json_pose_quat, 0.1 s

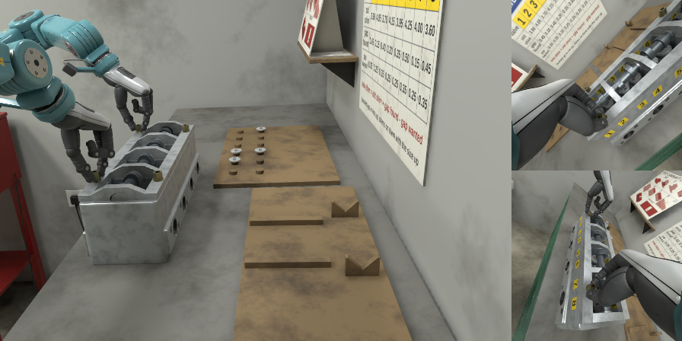R 496 -67 150, 0 -1 -100, 61 79 -1, 1, tips 15 35 124, 17 58 125, 7 44 66. L 536 218 151, 0 0 -100, -98 20 0, 2, tips 16 -35 124, 16 -58 126, 6 -44 65. Base. Camera 702 -809 430, 9 92 -38, 99 -12 -4
{"right": {"position": [0.496, -0.067, 0.150], "rotation": [0.001, 0.321, 0.947, -0.005], "gripper": 0.001, "thumb": [0.015, 0.035, 0.124], "index": [0.017, 0.058, 0.125], "middle": [0.007, 0.044, 0.066]}, "left": {"position": [0.536, 0.218, 0.151], "rotation": [0.001, -0.634, 0.773, 0.002], "gripper": 0.002, "thumb": [0.016, -0.035, 0.124], "index": [0.016, -0.058, 0.126], "middle": [0.006, -0.044, 0.065]}, "base": [0.000, 0.000, 0.000]}

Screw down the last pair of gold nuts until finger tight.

{"right": {"position": [0.495, -0.067, 0.151], "rotation": [-0.002, 0.490, 0.872, -0.001], "gripper": 0.000, "thumb": [0.018, 0.050, 0.119], "index": [0.018, 0.046, 0.120], "middle": [0.007, 0.044, 0.064]}, "left": {"position": [0.535, 0.218, 0.152], "rotation": [0.002, -0.486, 0.874, 0.002], "gripper": 0.000, "thumb": [0.017, -0.048, 0.119], "index": [0.018, -0.043, 0.120], "middle": [0.006, -0.044, 0.064]}}
